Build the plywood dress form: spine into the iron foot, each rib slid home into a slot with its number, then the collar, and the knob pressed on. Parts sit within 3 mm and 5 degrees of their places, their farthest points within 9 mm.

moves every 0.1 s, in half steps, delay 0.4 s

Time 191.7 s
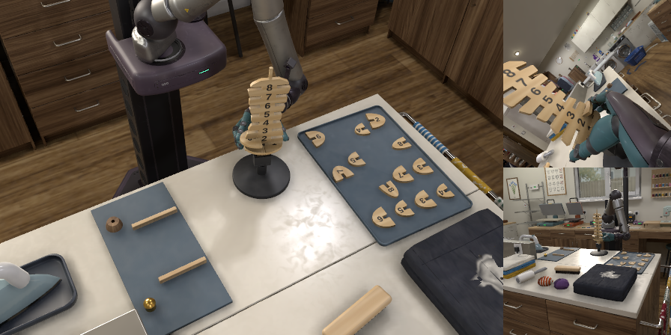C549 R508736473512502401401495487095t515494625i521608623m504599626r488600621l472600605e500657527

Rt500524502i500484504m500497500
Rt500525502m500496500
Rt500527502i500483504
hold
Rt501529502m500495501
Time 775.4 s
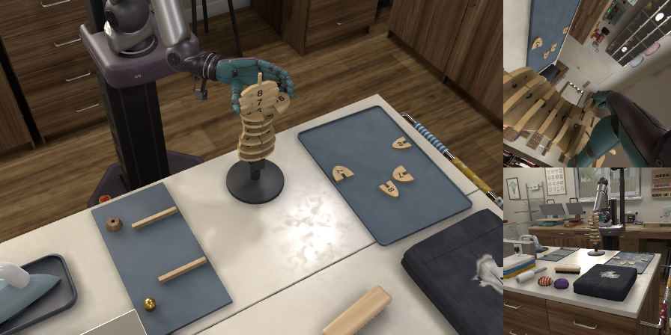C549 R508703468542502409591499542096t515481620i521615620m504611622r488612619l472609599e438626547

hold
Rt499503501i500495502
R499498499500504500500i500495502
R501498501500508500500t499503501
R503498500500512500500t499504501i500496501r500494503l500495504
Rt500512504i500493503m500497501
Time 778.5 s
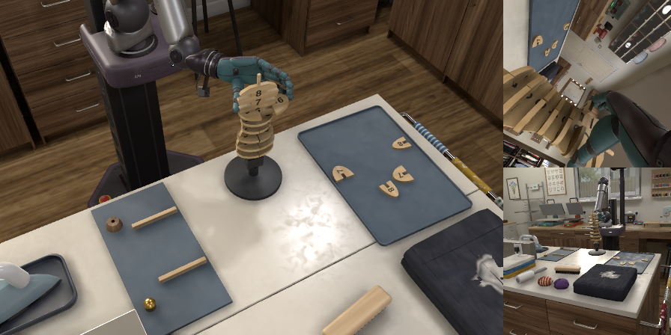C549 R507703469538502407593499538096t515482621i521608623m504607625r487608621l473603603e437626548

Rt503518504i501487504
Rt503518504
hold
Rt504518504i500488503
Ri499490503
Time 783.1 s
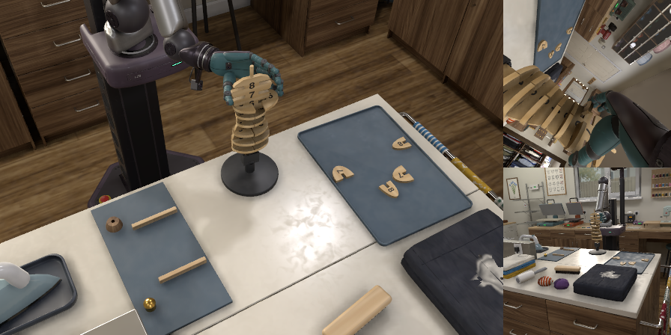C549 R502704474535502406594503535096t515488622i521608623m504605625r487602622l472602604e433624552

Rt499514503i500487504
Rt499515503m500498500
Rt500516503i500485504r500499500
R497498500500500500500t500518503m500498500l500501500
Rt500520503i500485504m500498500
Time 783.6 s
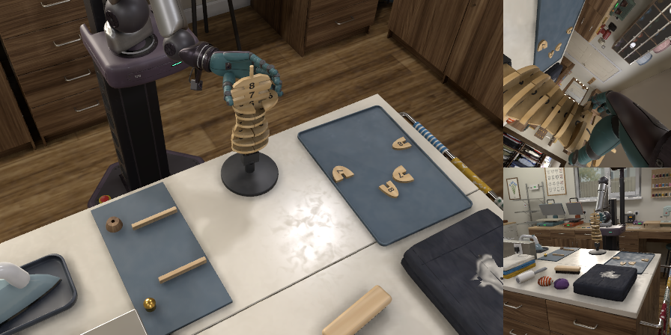C549 R502704474535502406594502535096t515490623i521607623m504601626r487600622l472598605e433624552

R494500500499498501500t500500501i501497501m500506500r500506500l500505497
R492502500499496504500t500499500
R492502500499496504500t500503501i501492502m500502499r500501500l500501499
R493502499499496504500t500505502i500491503m500498500l500498501
Rt500506502i500491503l500499501
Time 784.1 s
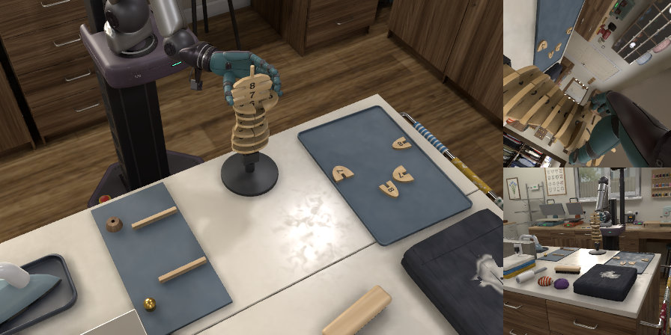C549 R502704474535502406594502535096t515491623i521607624m504598626r487599621l472599605e433624552

Rt500507502i500490503
Rt500508502i501489503
Rt500509503i501489503
Rt500510503i501488503
Rt500511503
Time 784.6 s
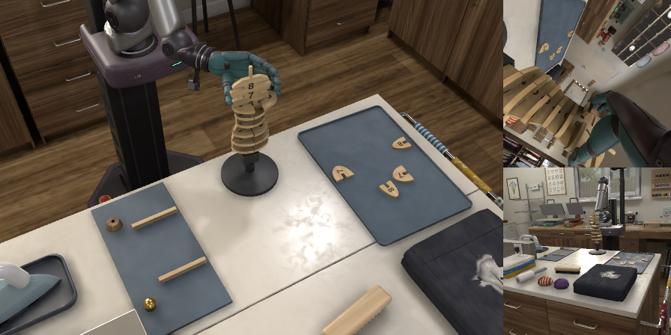C549 R501704474537502407593504537096t515488623i520606624m504602625r487602622l472601604e432624552

Rt499512504i501487503
Rt499513504
Rt499514504i502487503
R500500497500500500500i502486503
R506500500500502500500t499515504
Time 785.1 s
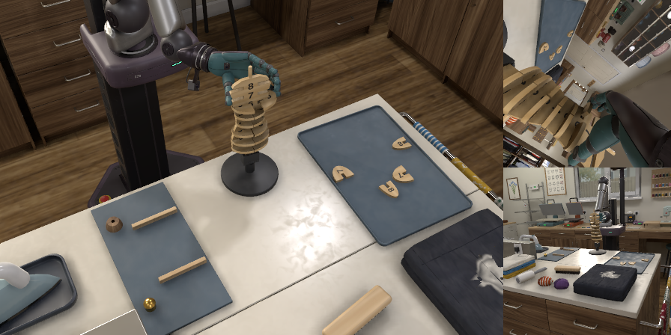C549 R501704474537502407593504537096t515488623i520604624m504601626r488602622l472601604e432624552

R508500500500504500500t500510503i500492502r500494500l500496502
Rt500517504i500490503m500497500
Rt501528505i499485503m500494500r500496500
Rt502534504i499480503m500492500
Rt502536504i500478504
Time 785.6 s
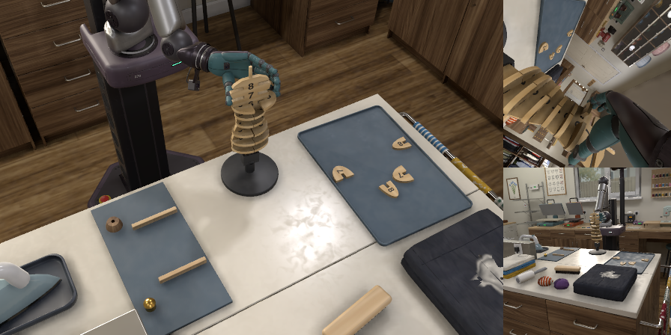C549 R501704474537502407593504537096t515489623i521603625m504601626r487602622l472601604e432624552

Rt502529503i500481503m500498500
R501500499t503528503i499477504
R497500497499498501500t504525503
R497500497497496503500
R496500496t505531502i499473504m500499500
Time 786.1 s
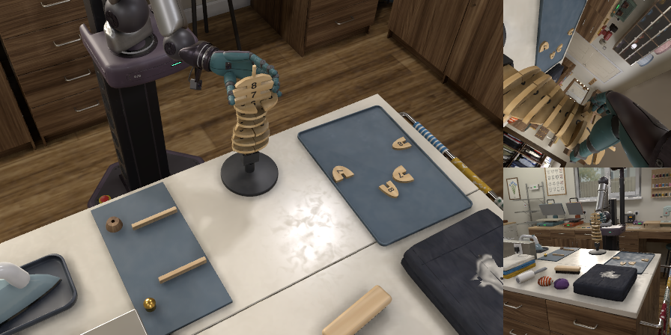C549 R502704474535502406594504535091t514493625i521605624m504594626r488596622l472597606e433624553

Rt504532502m500498500
R498500496t504533502i499472504l500499500
R500500497500500500500i499470504m500497500
hold
Rm500498500
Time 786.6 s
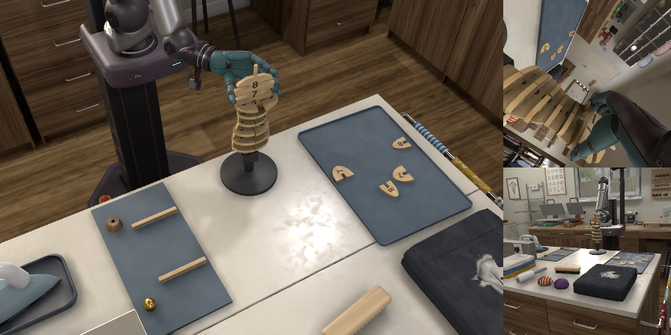C549 R502704475536502407593505536090t514495625i520606624m504593626r488596622l472597606e432624553

Rt505532502i500471504
hold
hold
hold
hold
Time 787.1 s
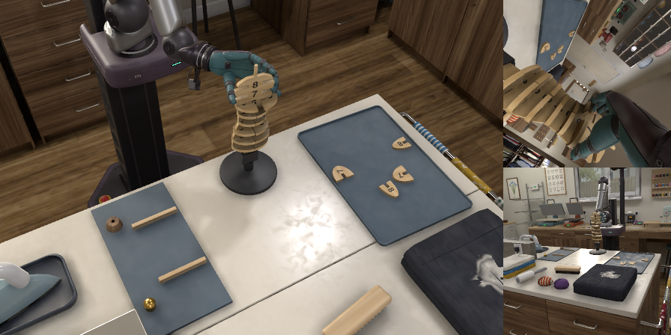C549 R502704475536502407593506536088t514496625i520605624m504592626r488596622l472596606e432624553

hold
hold
Rt506526502i500477504m499500500
Rt507522503i499480504
Rt507519502i499481503m499501500
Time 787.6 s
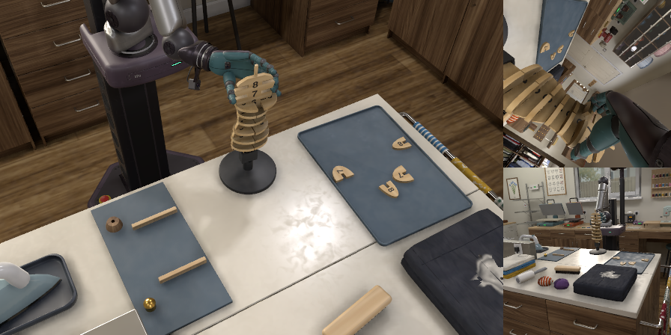C549 R502704475536502407593506536087t514496625i520604624m504592626r488596622l472596606e432624553

Rt506516502i499482503m500502500
Rt505516502i500482503
Rt505515502i500484503m501502500
Rt505514503i500486503m501502500
Rt504514503i500485503
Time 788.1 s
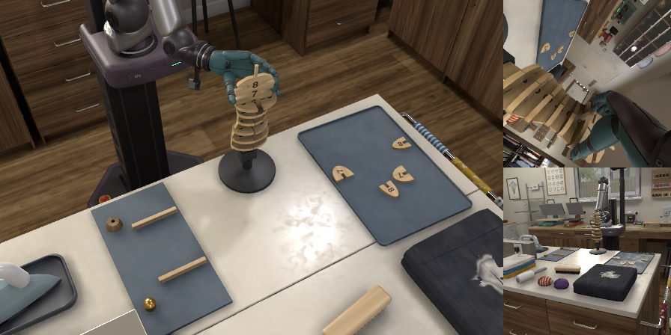C549 R502704475536502407593506536088t515495625i520604624m503593626r488596622l472596606e432624553

Rm500501500
Rt503519503i500483503m500499500
Rt503527503i500479503m500497500
Rt503529503i500478503
Rt503528502i500477503m500496500r500498500l500499501
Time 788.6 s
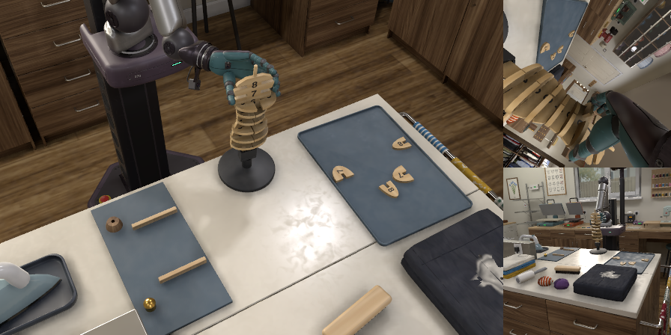C549 R502704475536502407593506536091t516493625i520602625m504596626r488596622l472596606e432624553

Rt503525502i501479503m500498500
Rt503520502i501483503
R496500504t501508502i500493502m500501500r500501500
R492500515t500499500i499501500m500502500r500502500l500502499
R488500522t501498500i500502500m500504500r500504500l500504498
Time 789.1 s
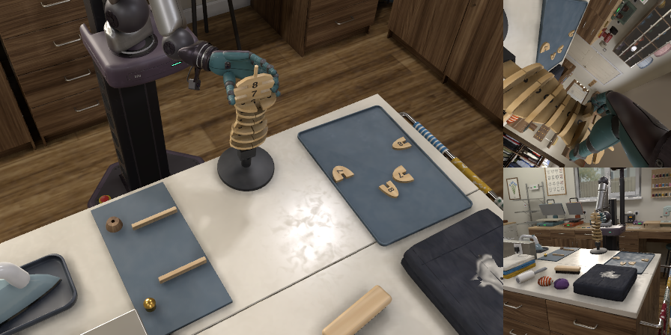C549 R502704475536502407593506536088t515495625i520602625m504593626r488596622l472597606e432624553

R489498525t501497499i500503499m500506500r500506500l500506497
R486498530t500489494i501510494m500520495r500517496l500514492
R482498541t499483489i501514490m500520494r500521492l500520485
R477498552t500483488i501515488m500516493l500515489
R476496559t499495496i501505495m500508496r500507496
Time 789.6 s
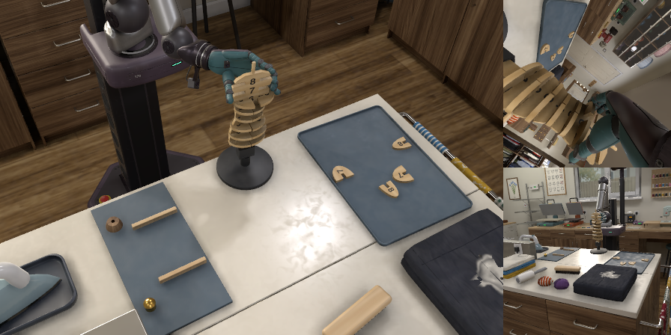C549 R501704477536502407593506536096t515490624i520607624m504594626r488597622l472596606e431624554

R479496551i500499501l500501499
R482498541t500503502i500497503m500502499l500499501
R487500526t501501501
hold
hold
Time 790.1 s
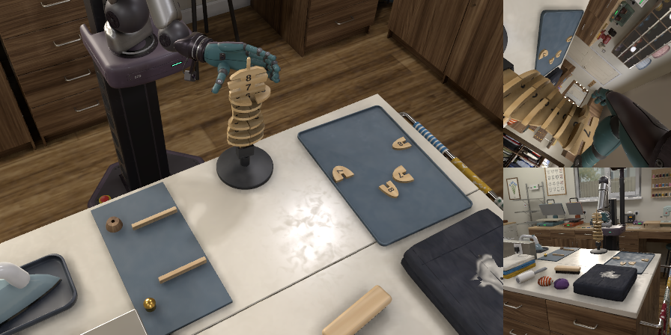C549 R498704484536502407593506536096t515471613i521622613m504617618r487619614l472617592e426623558

hold
hold
R500498492t500505503i500490506m500490506r500490506l500491507
R502498486t500510506i500494504m500498501r500494504l500494505
R506500473501500501500t500512504i500494502m500497500r500495503l500496503
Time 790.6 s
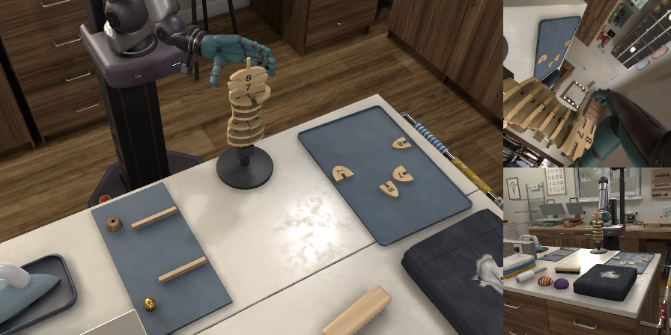C549 R496704490536502407593506536096t515475615i521619616m504619618r487620614l472616593e423622561

R508500464t500503502i500495503m500496503r500496503l500496503
R510500458500498503500t500498499i500497502m500497503
R510500456i500497502m500497503
R511502461500500503500t500501501m500496502
R507500468501500501500t500504501i500497501m500498500r500495501l500497502
R502500480t500516504i500492502m500496500l500497502
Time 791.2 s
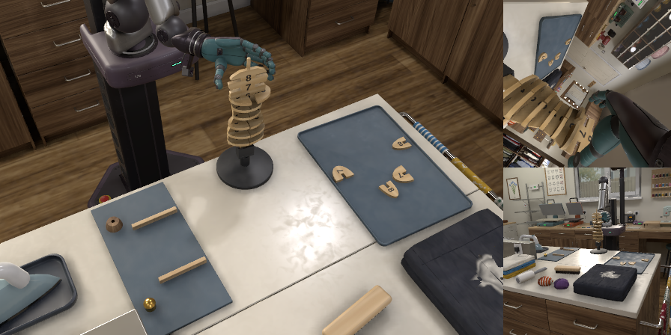C549 R497704487536502407593506536096t515485621i521611621m504613621r488612619l472609599e424622560

R495498490501498499500t500504502i500497502m500496501
R491498498t500499501i500502500m500497502
R490498499t500492497i501504498
R491498498500498500500t500502500i500496501m500496501r500495500l500496502
Rt500505501
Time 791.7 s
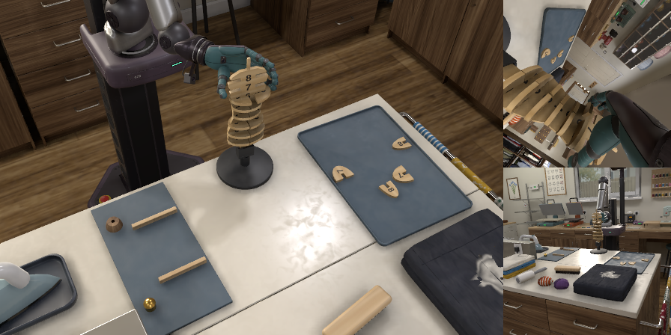C549 R499704479536503407593507537096t515488622i521605624m504608623r488605622l472604603e428623556

R496500499m500497500
Rt500505501i501499500m500498500
Rt499507502i501498501m500498500r500499500
Rt499508502i501497501m500497500
Rt499509503i500496501r500499500l500499500
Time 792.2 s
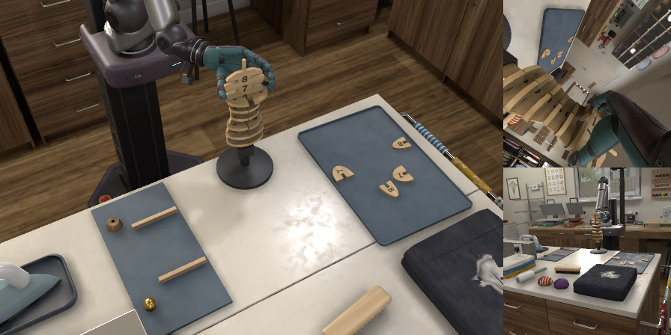C549 R498704479538503407592506538096t515488622i520603625m504603626r488602622l472601604e428623556

Rt500503502i500498500m500501500r500502500l500501499
R497500500t500503501i500497500l501501500
R496500499499500501500t500505502i500498501m499500500r500496500l500504498
R494500500t500515503i500495502m500496500l500496502
Rt501526504i500487503m500493500
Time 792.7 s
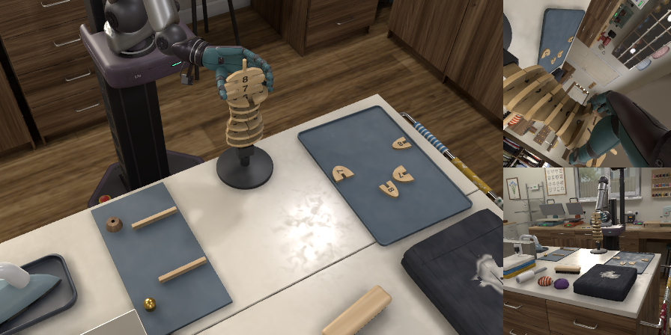C549 R498704479538503407592506538096t515490623i521603625m504599625r488599622l472598605e428623556

R497500500499498501500t501537502i500477504m500491500
R499500499t501536501i500475504m500492500
R499500499i500474504
Rt501525501i500482504m500496500
R496500499t502519502i499486503m500496500
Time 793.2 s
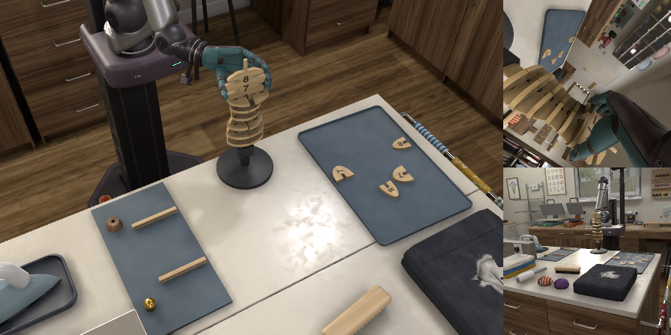C549 R498704479538503407592507538092t515494625i520605624m504596626r488596622l472597606e428623556

Rt502521501i499483503
R494500497t502530500i499478503m500493499
Rt502531500i499477503m500493500
Rt502532499i499476502m500491499r500498500l500499501
Rt503532499m501489500r500497500
R497498500r500495500
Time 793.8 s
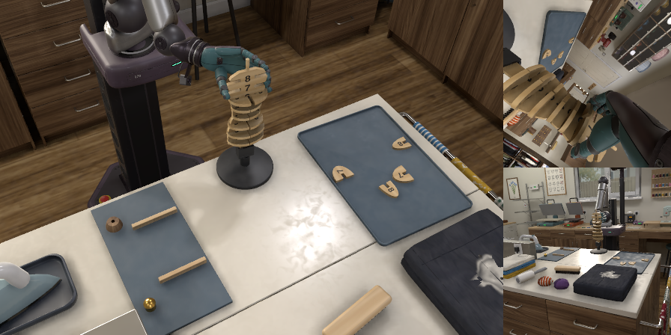C549 R497704479539503408592508539084t514498625i521602625m504594626r488596622l472596606e428623556

Ri500483502m501488500r500494500
hold
R497500500500500500500
hold
hold
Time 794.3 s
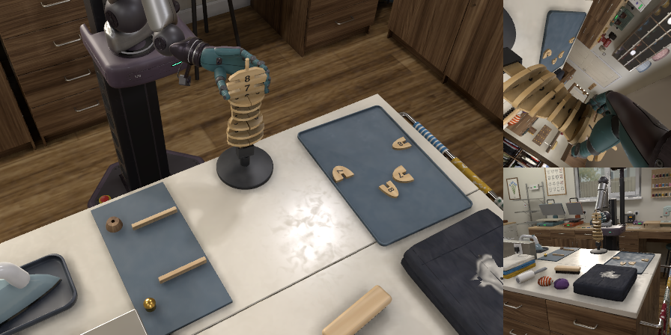C549 R497704479539503408592508539080t514500625i521596626m504594626r488595621l472595607e428623556

hold
Rt501516501i499492501m500494500r500497500
R499500501t500499500i500499500m500499500r501500500
R495500509t500498500i500502500m500502500r500502500l500502499
R491498519t500497500i500504500m500504500r500505500l500504498
R482496538t500492498i500511496m500515498r500515498l500511494
R476496554500500500500t500482493i500522488m500524491r500525491l500521486
R472504558504498501500t501474487i500527483m500528484r500529483l498522483
R473514554506494503500t500476485i500519487
R476536535514484505500t499486488i500511490m501511491
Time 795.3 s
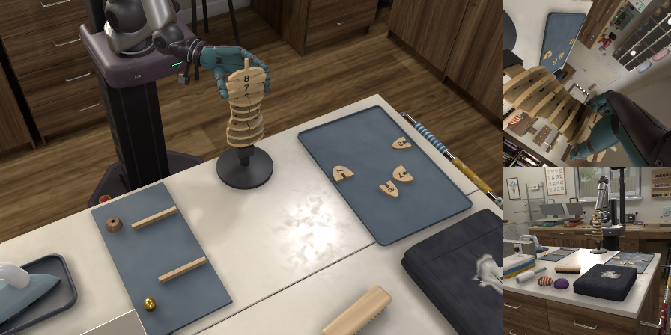C549 R496705480539503408592508539088t515496625i521600626m504598626r488599621l472598606e427623557

R481562515525476509500t500495494l499505495
R486592495535466515500t500498497l499504495
R489616482544460520500e592524397
R489634474550456528500t500499499
R486644477551458535500
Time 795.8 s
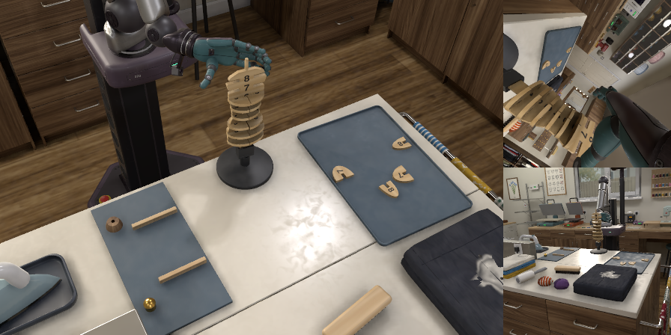C549 R492707490543507410590508543096t514465608i521628608m504630609r488630604l470621588e421622562

R478642491549466538500
R469634510543478539500
R457618539536496532500
R448604561528510523500
R447590568522518512500
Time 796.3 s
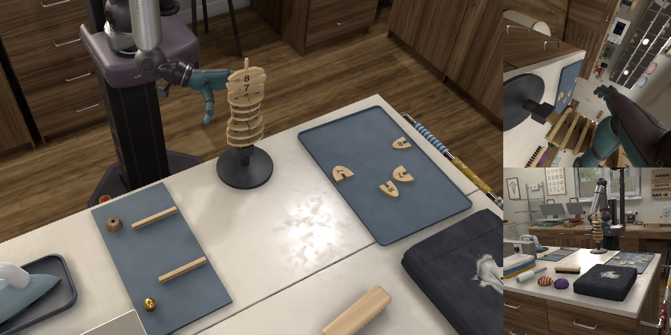C549 R491731487560539430575505566096t515464606i521629607m504631608r488631604l469625583e436627544

R454580561516518503500
R467566540510514501500
R479550524
hold
R495514506
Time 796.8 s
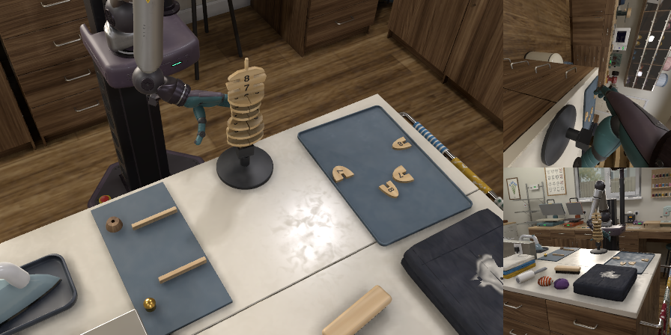C549 R483754496552562442574502568096t515464606i521629607m504631608r488631604l469625583e445634531

hold
hold
hold
hold
hold
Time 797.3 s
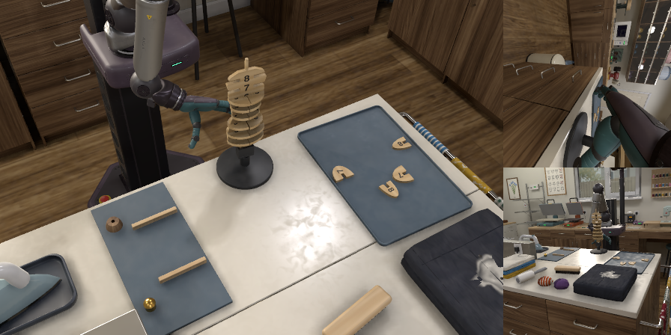C549 R480762499549564441577500564096t515464606i521629607m504631608r488631604l469625583e450640522

hold
Rt500502502i499497504m499492503r500498501
Rt501508508i497490510m499461507r499482508l501493508
Rt502515513i496485513m500428490r500435504l504462522
Rt499520513i496481512m502429467r501419477l508426508
Rt500516509i497485508m503457461r502438453l508426472
Rt500509504r502475460l505457458
Rt500503501r501495482l501490471
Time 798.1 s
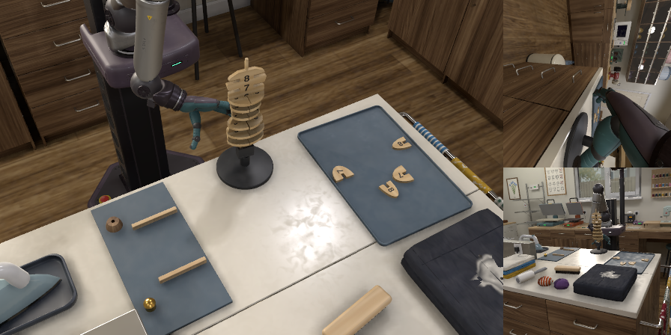C549 R480762499549564441577500564096t515467609i519626611m504616613r488625607l469623585e450641522

Rl501499491
Rt500505501i500495501r500500499l501500495
Rt500507502
Rt500508501i500495500
Ri500500499
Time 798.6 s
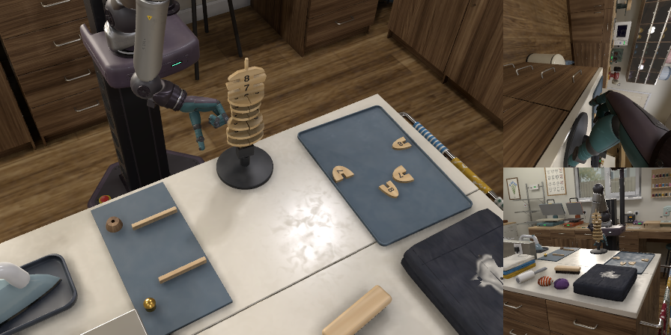C549 R480762499549564441577500564072t515487623i515604624m506543575r490540568l478539565e450641522

Rt500503500
Ri500504498
Rt500502499i500504498
Rt500504500i500504498
Rt500505500i500509498
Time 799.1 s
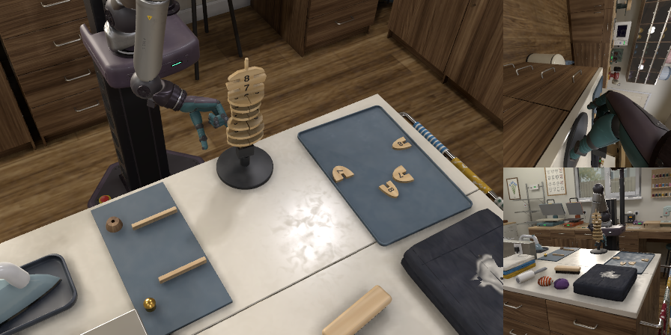C549 R480762499549564441577500564057t515497625i515593627m506543574r490540567l479539560e450641522

Rt500505500
Rt500505500
Rt500505500
Rt500505500
Rt500505500
Rt500504500
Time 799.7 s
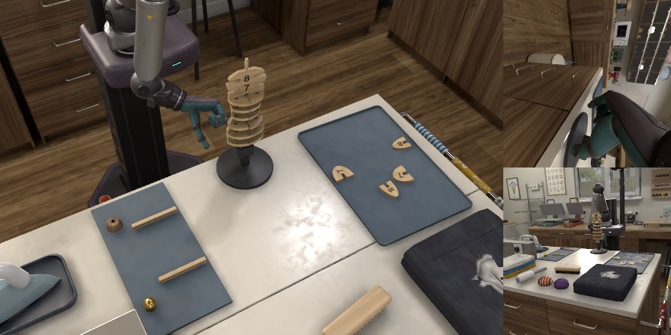C549 R480762499549564441577500564054t515502624i515599626m506543574r490540567l479539560e450641522

Rt500504500
Rt500504500
hold
Rt500503500
hold
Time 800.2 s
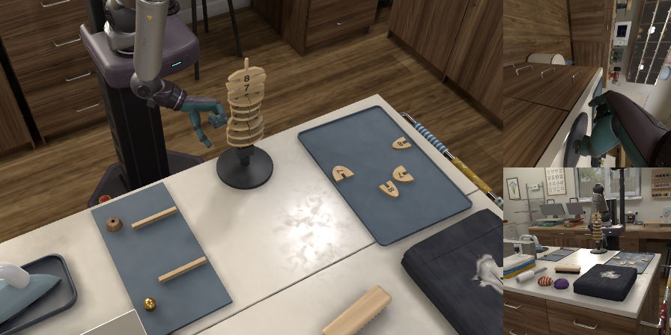C549 R480762499549564441577500564047t516510624i515601625m506543574r490540567l479539560e450641522

Rt500502500
Rt500501500i500497501r500500499
Rt500506499i500491502m500500498r500500497l500501498
Rt500502500i500497500m501500500r501500500l500501500
Rt500502500r500500501
Ri500500499m500500501
Ri500497499
Rt500501500i500496500
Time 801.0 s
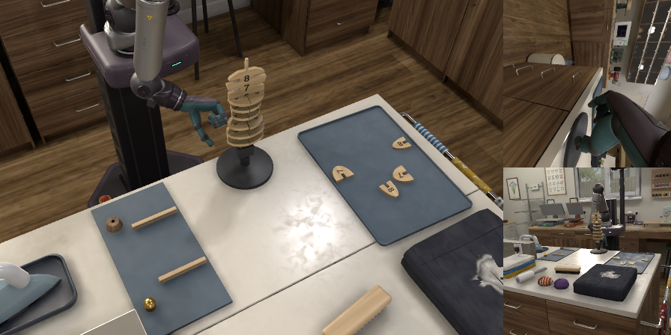C549 R480762499549564441577500564039t516516624i515597626m506543574r490540565l478539559e450641522

Ri500496500
Rt499501500i499495500
Rt499497500
Ri500496500
Rt500497500i500495500
Rt500498500
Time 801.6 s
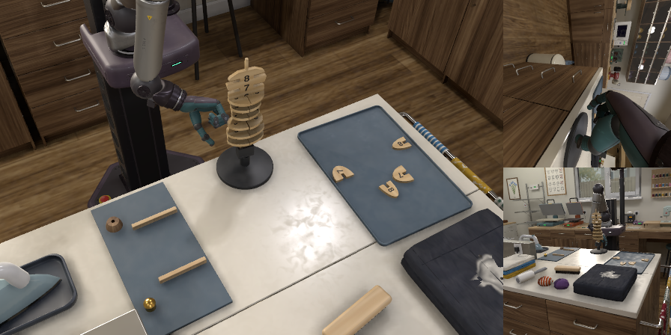C549 R480762499549564441577500564034t516518624i515591626m506543574r490540566l478540560e450641522

Ri500495500
Rt500499500i500495500
Ri500495500
Ri500495500
Ri500495500
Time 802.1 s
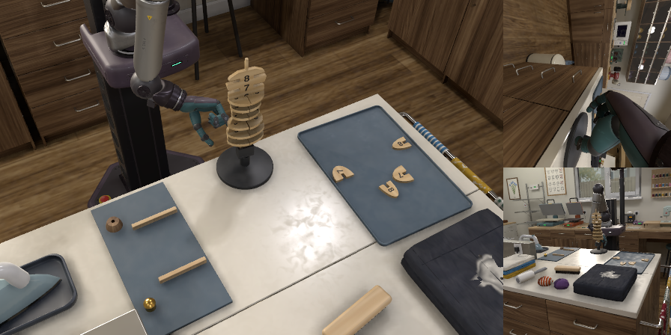C549 R480762499549564441577500564034t515515624i515584625m506543574r490540566l478540560e450641522

Ri500495500
Ri500494500
Ri500494500
Ri500494500
Ri500494500
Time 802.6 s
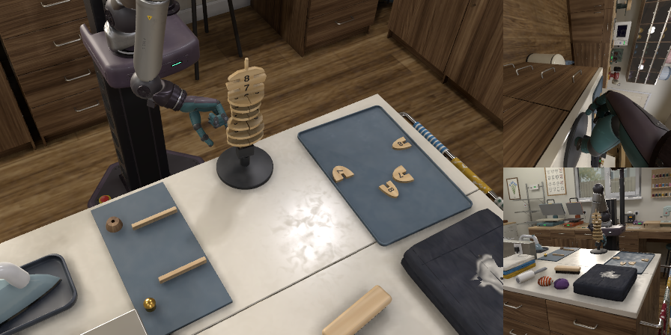C549 R480762499549564441577500564030t515514624i515576626m506543574r490540566l478540560e450641522

Ri500494500
Ri500494500
Ri500494500
Ri500494500
Ri501494500
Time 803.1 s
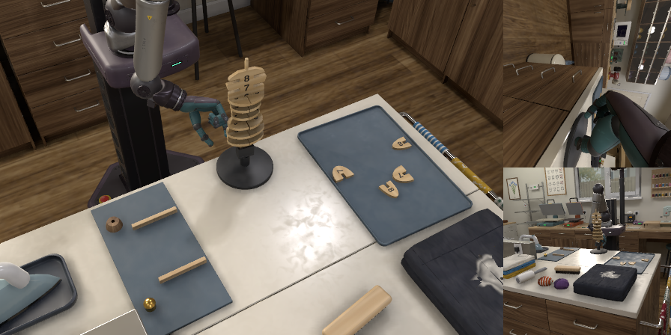C549 R480762499549564441577500564026t515514624i515568626m506543574r490540566l478540560e450641522

Ri501493500
Ri501494500
Rt500503500i500494499
Rt501511499i501492497m500500499r500500499l501500499
Rt500507500i500498499m500501500r501500500
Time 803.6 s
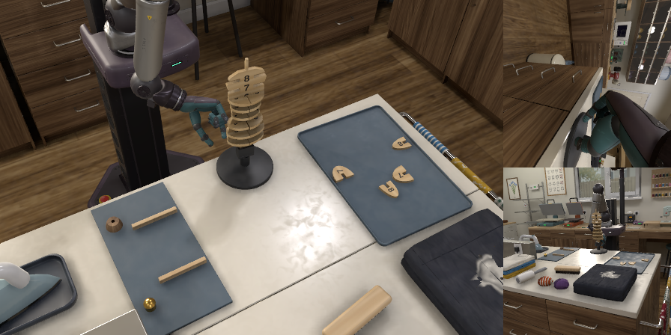C549 R480762499549564441577500564021t515514624i516558626m506543574r490540566l478540560e450641522

Rt500506500
Rt500505500m500500501
Rt500506500i500500501r499500500
Rt500506500
Rt500506500
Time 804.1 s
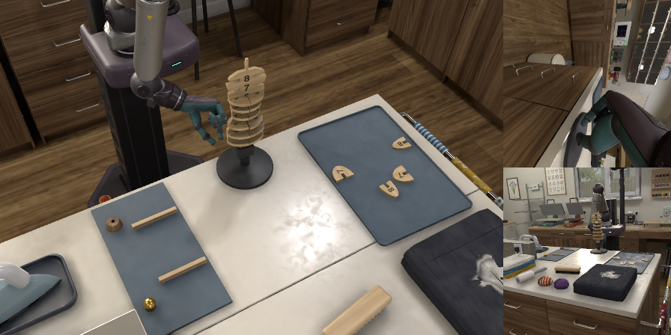C549 R480762499549564441577500564009t515522624i517549624m506543574r490540566l479540559e450641522

Rt500506500
Rt500505500
R497500500t500505500
R500508497t500505500
R504518496t500505500
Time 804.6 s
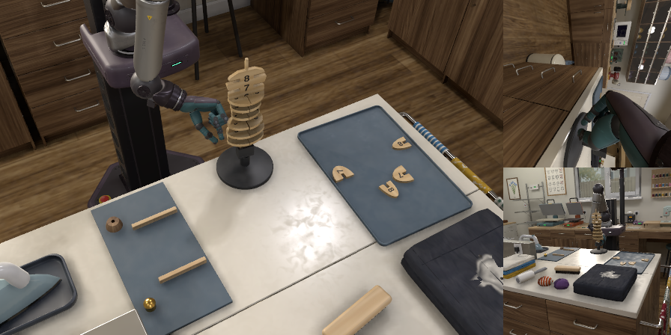C549 R480762499549564441577500564002t515531624i517551625m506544575r490540566l479540559e450641522

R507528493t500505500
R509532490t500505500
R511528488t500505500
R512520487t500505498i501494498m500500498r500500499l500500499
R512510484t500505498i501494498m500500497r500500497l500500498
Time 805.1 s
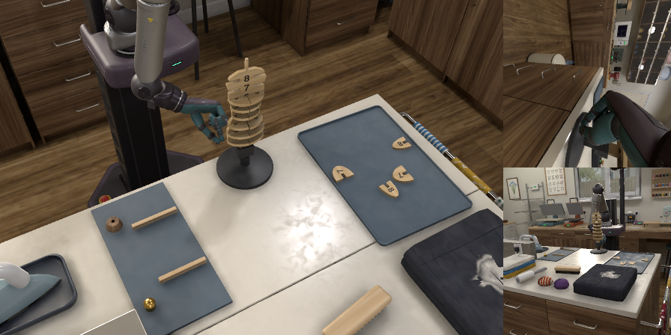C549 R480764499549564441577500564000t515538624i517551625m506544575r490540566l479540559e450642521

R513504482m500500497l500500497
R513500482m500500497r500500497
R513500482m500500497r500501498l500500498
R517500478t500511496i502489496r500501498
R521502473t500517494i503482493m500500497r500501498l500501498
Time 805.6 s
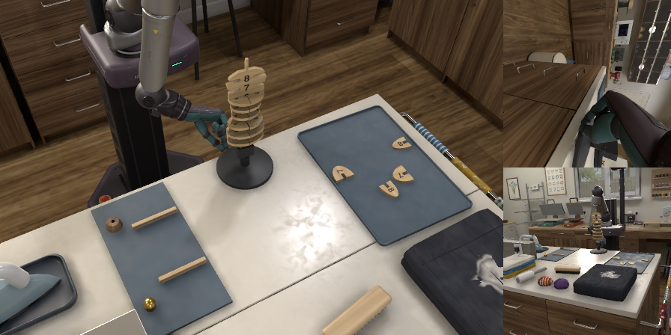C549 R483768496549564441577500564000t515540624i517551625m506544572r490540564l479540558e454646517

R525502469t500517493m500500497r500500497l501501498
R528502466m500500497r500501497l501501498
R531504463t498509497i501492497m500501498
R532504459t498510497i501492497
R534506456t497512497i501491497
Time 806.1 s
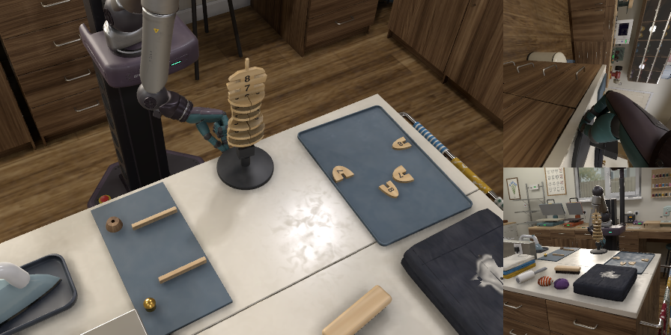C549 R484768495549565441577500564000t518541624i517550625m506544568r490541560l478540554e454646517

R536506454t497511497m500500501e517512496
R536506454t497509497i501494498r500500501l500500501
R533506454t496507498i500497499m500499503r500500503l500499502
R530504457t497508498i501496499m500499504r500499503l500499503
R526504462t497510497i501494498
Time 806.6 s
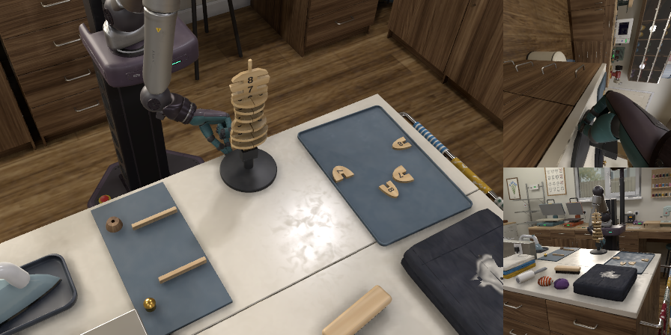C549 R486767492549565442577500564000t519539625i517549625m506545565r490542558l479541553e454646518

Rm500500501
Rt497509497i501495498
Rt496507498i500497499r500500501
Rt496504499i499500500m500500502r500500502l501499501
Rm500500503r500500502l501499502
